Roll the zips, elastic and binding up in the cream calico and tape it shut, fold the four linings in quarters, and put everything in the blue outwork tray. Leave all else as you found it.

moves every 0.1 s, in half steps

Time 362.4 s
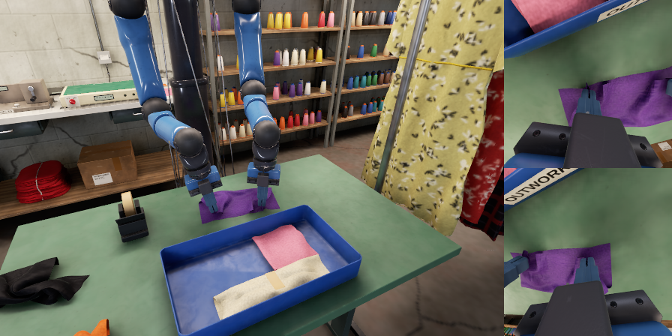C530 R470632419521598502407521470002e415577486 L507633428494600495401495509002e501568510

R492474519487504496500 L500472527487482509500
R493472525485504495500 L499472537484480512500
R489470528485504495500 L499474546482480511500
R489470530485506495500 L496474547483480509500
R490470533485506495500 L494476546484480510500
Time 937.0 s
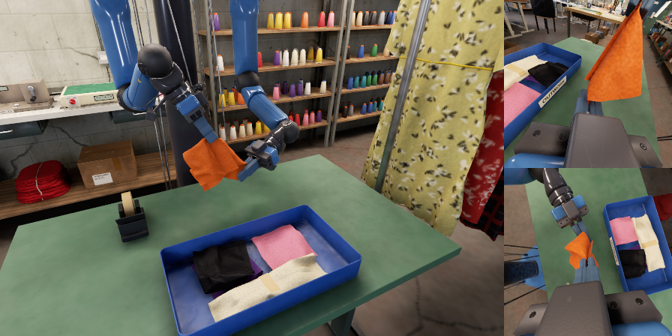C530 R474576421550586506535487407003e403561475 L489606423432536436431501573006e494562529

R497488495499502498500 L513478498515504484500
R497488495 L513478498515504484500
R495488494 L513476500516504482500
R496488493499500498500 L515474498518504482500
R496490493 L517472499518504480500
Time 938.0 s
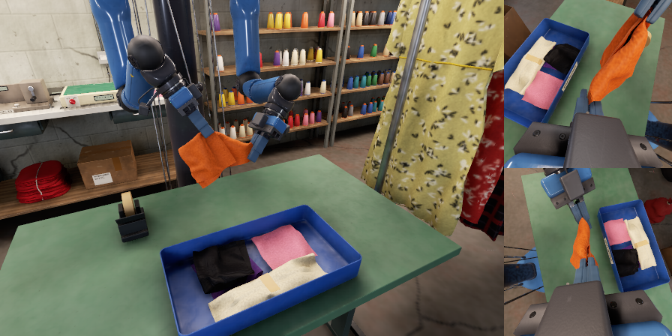C530 R472570418553585504533484407003e404561473 L498591422454574452437510577006e497562524

R496494493499500498500 L517464499499502468500
R498494493499500498500 L515464498499502468500
R500494494 L513464498499502468500
R500494494499502498500 L513462498499500468500
R502496494 L513462498501500469500
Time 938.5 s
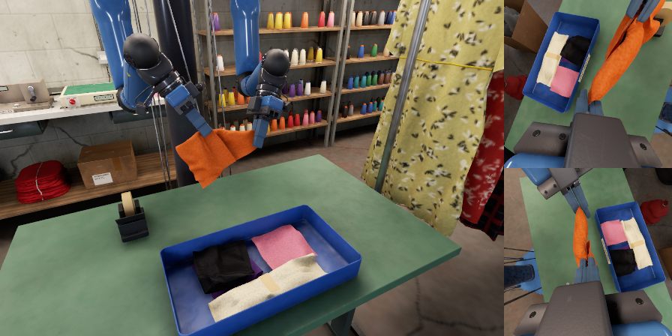C530 R472569415555584503532483407003e404561472 L502581422478585452443529577006e496562522

R502496494501500498500 L511462499501502469500
R502496494501500498500 L509464498500500471500
R504496495499500498500 L509464497500498473500
R506494495499502498500 L509464497498496479500
R506494495 L507466498499492483500
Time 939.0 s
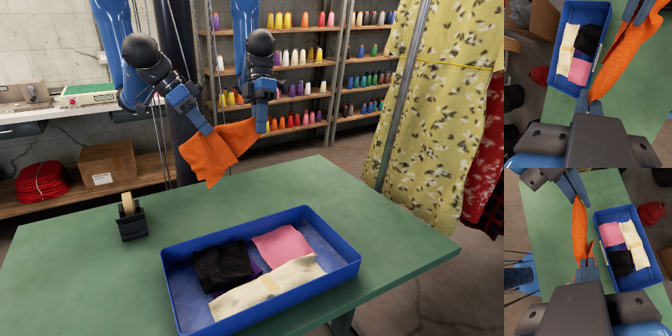C530 R473568414556583502531482407003e404561471 L505571421500588452451542576006e496561517

R506494495499500498500 L507468498498492485500
R506494495499500498500 L505470497500492485500
R506494495 L505472497500492487500
R507492496 L505472497500492487500
R507492496499500498500 L506474495498492487500
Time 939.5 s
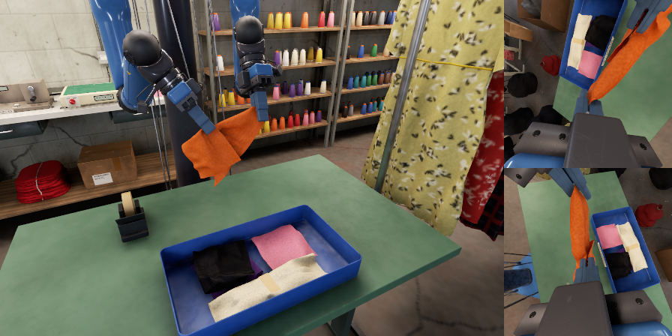C530 R475566413558582502530481407003e405560470 L506563420516586452451549572006e495560513

R507492496 L503476497498492487500
R505492497501502498500 L502476499500494487500
R505492497 L502476499499494489500
R507494498499500498500 L502480499499494489500
R507494498 L503484497501494490500
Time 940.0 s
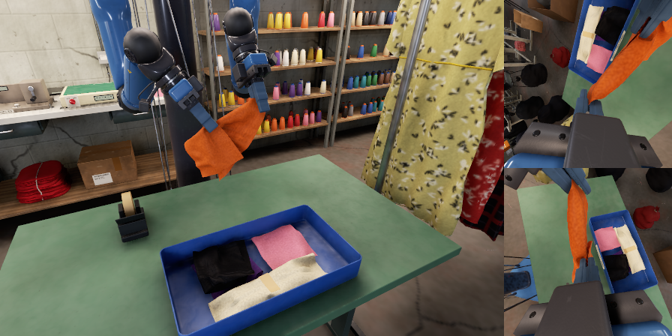C530 R476564412559581501529480406003e406560469 L507557420528583452452555568006e493560509

R504494499 L503486497500494492500
R504494499 L502486499500496494500
R502496499 L500492500499498496500
hold
hold
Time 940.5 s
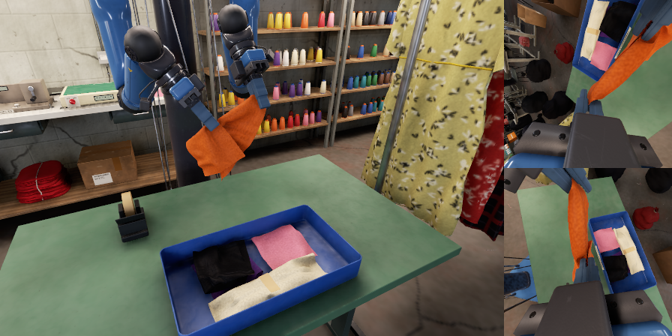C530 R477563411559581501529480406003e407560468 L507554419533582453453557567006e492559507

hold
hold
L500498500
hold
hold
hold
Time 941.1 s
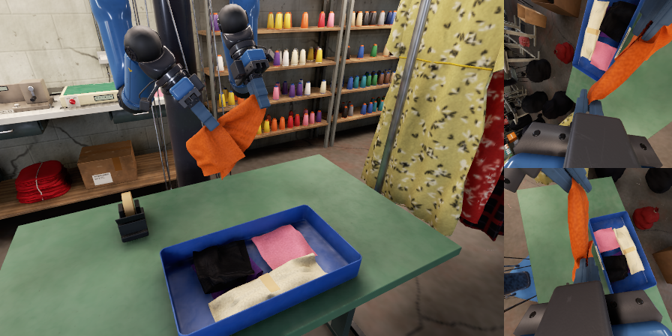C530 R477563411559581501529480406003e407560468 L507554419533582453453557567006e492559507

hold
hold
hold
hold
hold
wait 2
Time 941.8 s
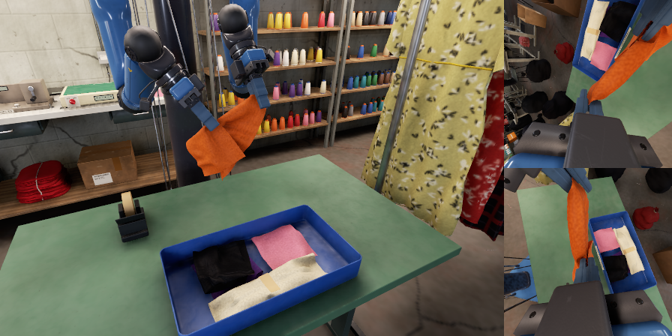C530 R477563411559581501529480406003e407560468 L507554419533582453453557567006e492559507

hold
hold
hold
hold
hold
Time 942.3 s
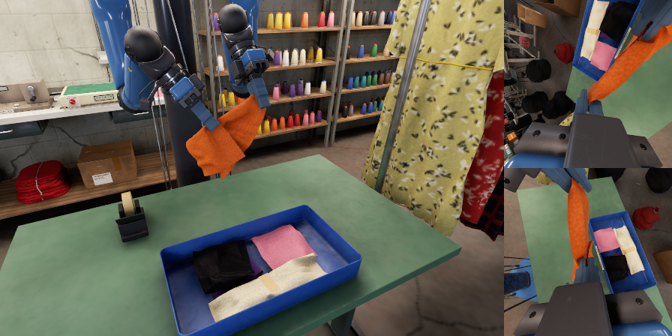C530 R477563411559581501529480406003e407560468 L507554419533582453453557567006e492559507

hold
hold
hold
hold
hold
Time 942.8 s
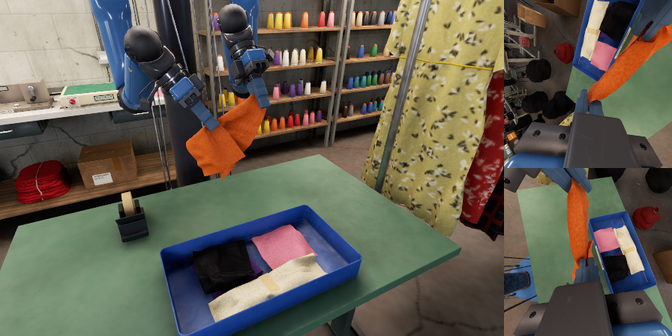C530 R477563411559581501529480406003e407560468 L507554419533582453453557567006e492559507

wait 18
R500498500500500500507
hold
hold
hold
R499500502500500500508
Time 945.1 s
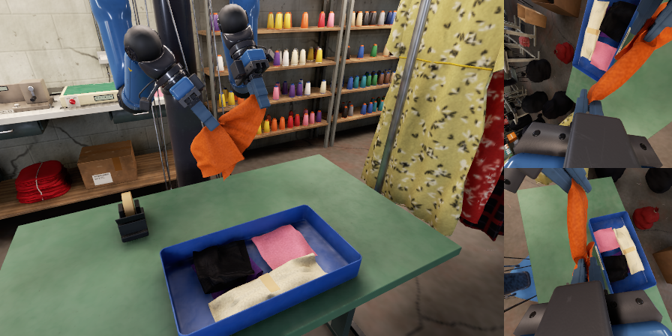C530 R477563411559581501529480406009e407560468 L507554419533582453453557567006e492559507

hold
R500500500500500500509
hold
R500498500501500498503
R498496499501500496500
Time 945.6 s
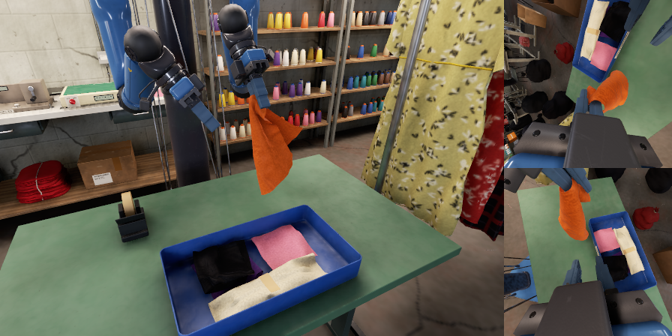C530 R477563411560580501529480406029e407560468 L507554419533582453453557567006e492559507

R494496500504500495504
R486492498504500493500
R481490494505498491503
R477488493507498492500 L502500501498500499500
R475488492506498493504
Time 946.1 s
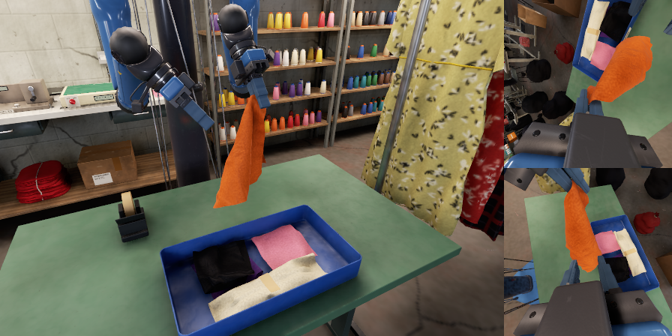C530 R473561410565576505528482406036e405560467 L508554419533582452453558567006e492559507

R477490493506498493500 L503498503
R477494493506498493500 L503498505
R479502494507498492500 L503498505499500498500
R478510496509496490500 L503498505
R478520496509496490500 L503496505
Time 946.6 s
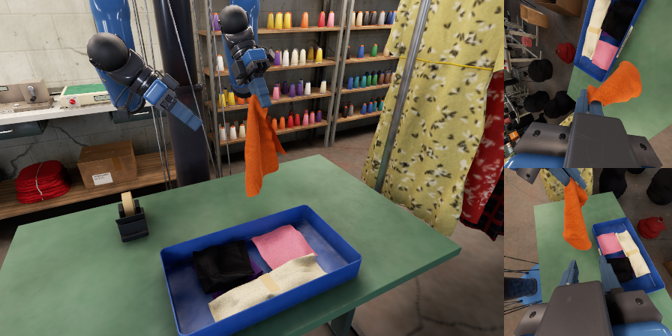C530 R467561409570570512530486406040e402560467 L508554420534581452454559566006e492559508

R476528495509496490500 L503496505
R478536497509494490500 L505498506498500499500
R482540499509494490500 L505498506
R487540500509496490500 L505498506
R491536502509496490500 L506498508
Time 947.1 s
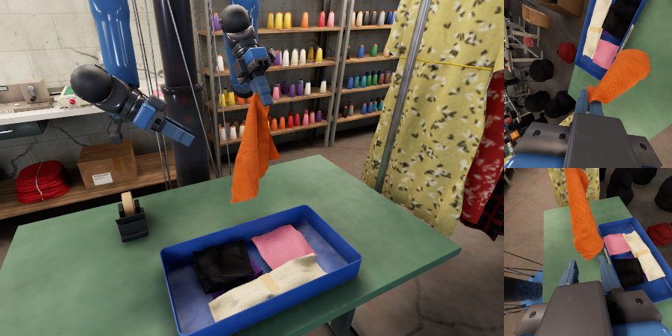C530 R461571408576561521533492406040e400561469 L509553421534580451454560566006e493560510

R494534505509494490500 L506498508498500499500
R496534505509494490500 L506496508
R498532506509494492500 L508496509
R500532506507494492500 L508496509
R502534507507494492500 L508496509499500498500
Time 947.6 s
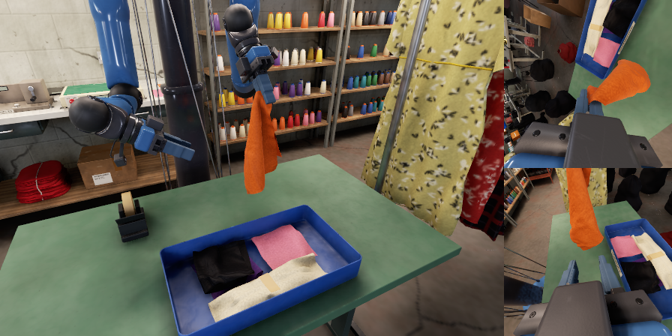C530 R461580409580552531538496408040e399561469 L511553424534580450454560565006e493560512

R504534507509496492500 L506496508
R506532508509496492500 L505496510
R505532510507494492500 L507496511
R504520507504496495500
hold
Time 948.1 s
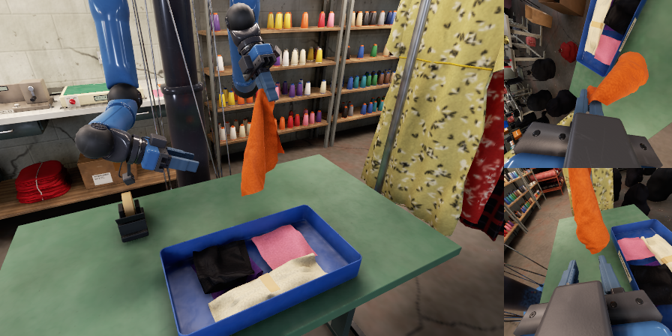C530 R462588411582544538542500409040e399560468 L513552426535579450455561565006e494561513

R500500500
hold
hold
hold
hold
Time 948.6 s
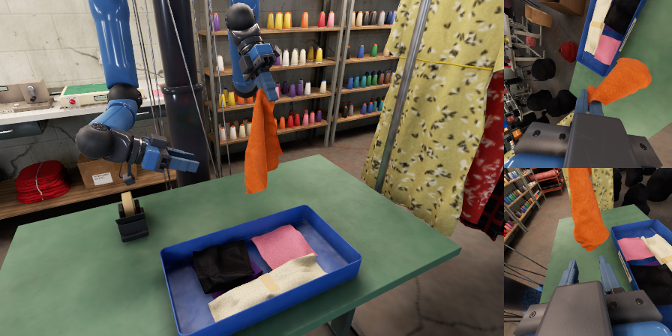C530 R462588411582544538542499409040e399560468 L513552426535579450455561565006e494561513

hold
hold
hold
hold
hold
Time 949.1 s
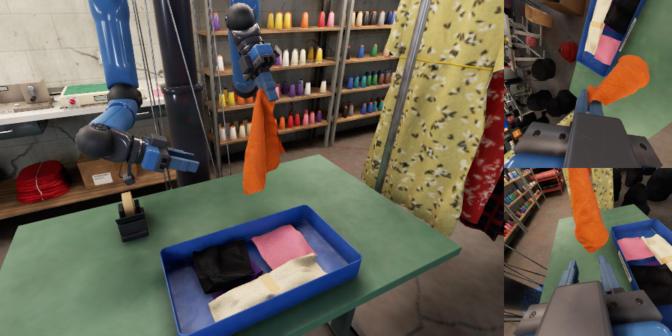C530 R462588411582544538542500409040e399560468 L513552426535579450455561565006e494561513

hold
hold
hold
hold
hold
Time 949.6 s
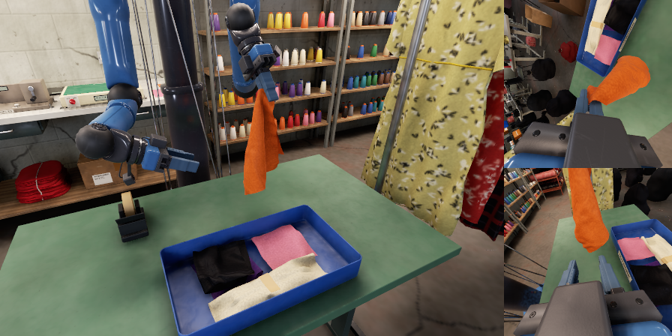C530 R462588411582544538542500409040e399560468 L513552426535579450455561565006e494561513

hold
hold
hold
hold
hold
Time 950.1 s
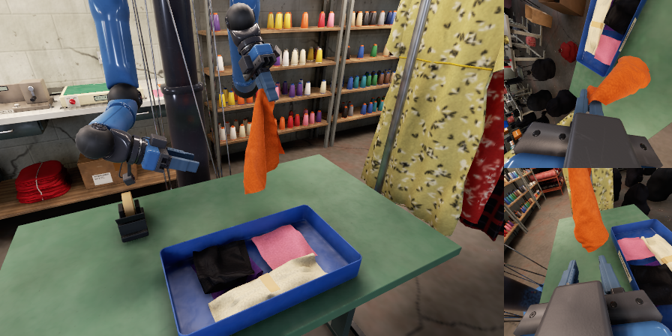C530 R462588411582544538542500409040e399560468 L513552426535579450455561565006e494561513

hold
hold
hold
hold
hold
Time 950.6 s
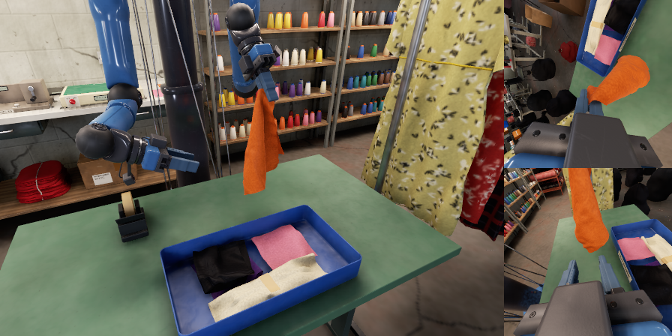C530 R462588411582544538542500409040e399560468 L513552426535579450455561565006e494561513

hold
hold
hold
hold
hold
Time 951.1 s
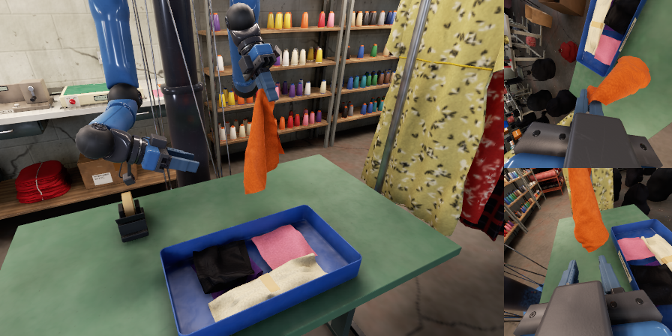C530 R462588411582544538542500409040e399560468 L513552426535579450455561565006e494561513

hold
hold
hold
hold
hold
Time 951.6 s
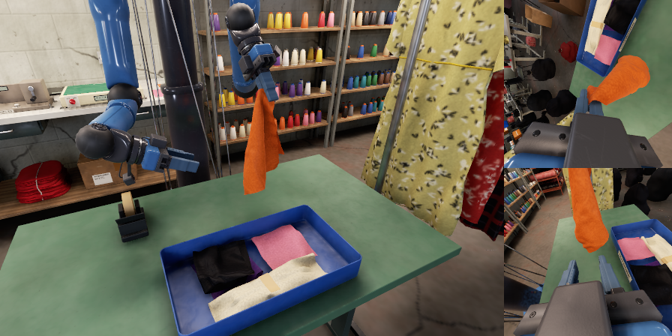C530 R462588411582544538542500409040e399560468 L513552426535579450455561565006e494561513

hold
hold
hold
hold
hold
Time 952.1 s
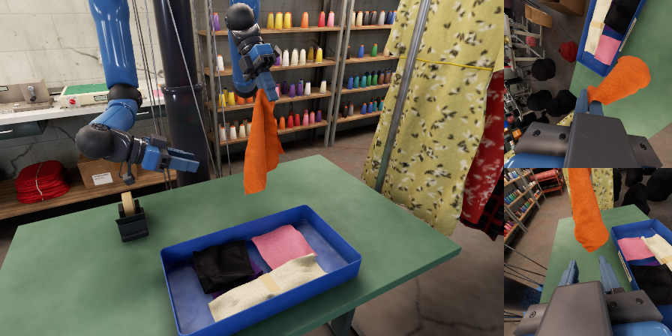C530 R462588411582544538542500409040e399560468 L513552426535579450455561565006e494561513

hold
hold
hold
hold
hold
hold
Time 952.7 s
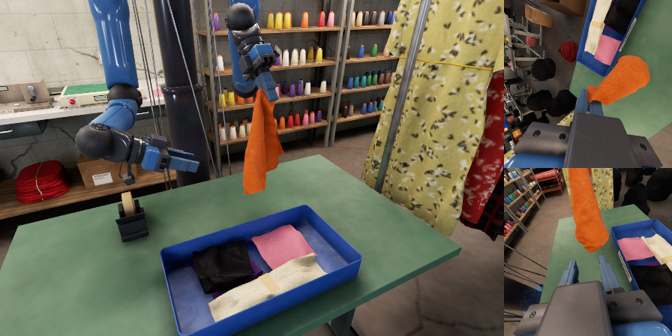C530 R462588411582544538542500409040e399560468 L513552426535579450455561565006e494561513

hold
hold
hold
hold
hold
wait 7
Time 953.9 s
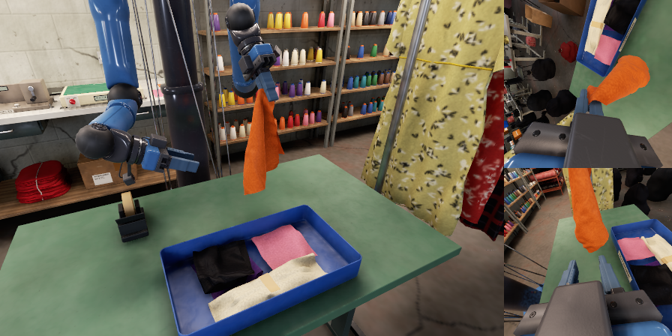C530 R462588411582544538542500409040e399560468 L513552426535579450455561565006e494561513

R504502501 L501500502499508498500
R510504503 L501498502499518496500
R511506503501500498500 L499498504499522496500
R511506503 L499500504499522496500
R511504503 L499498504499522496500
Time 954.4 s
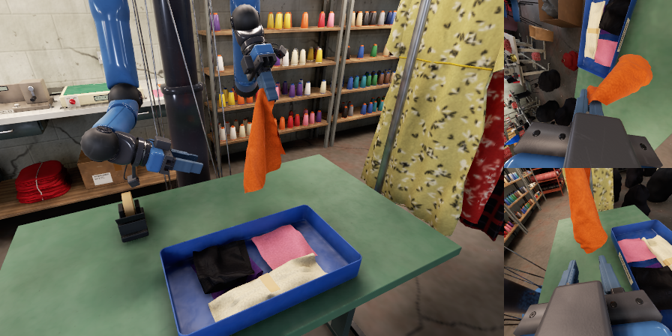C530 R464590412582543538542499409040e400560468 L513552427529577444469563571006e494561517

R511504503501502498500 L499498504499522496500
R511506503 L499500504499522496500
R510506503 L499498502499520496500
R510504501 L499498504499520496500
R512504502501500498500 L499498504499522496500
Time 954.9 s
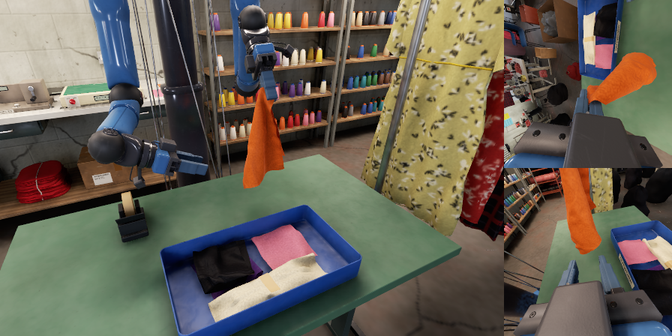C530 R468591412583542537541499409040e400561468 L513551428520576438486565575006e495562521

R511506503 L499498504500522494500
R511506503 L499498504500522494500
R511504503500502500500 L499498504499522496500
R510504503501502498500 L501498504499522496500
R510506503 L499500504499522496500
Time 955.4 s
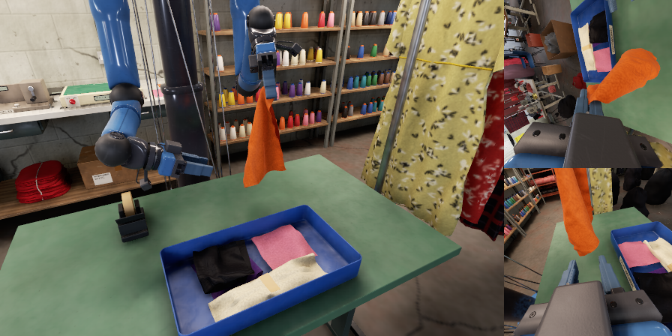C530 R471593413584541537541499409040e400561468 L513551428510575435506565576006e495562524

R512506502 L499500504499520496500
R512504502 L498500506499520496500
R510504503501502498500 L498498506499522496500
R510506503 L499498504499522496500
R511506503 L499498504499522496500
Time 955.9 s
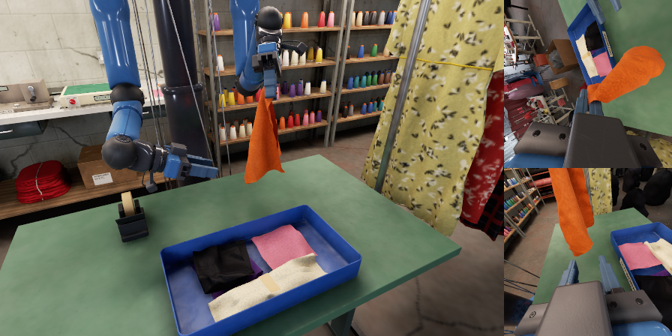C530 R474594414584540536540499408040e401561468 L512551430500574433524565572006e495562525

R511504503501500498500 L498498506500522494500
R511504503 L498498506500522494500
R511504503 L499500504501522496500
R510506501501502498500 L501500504501520496500
R510506501 L498500506499520496500
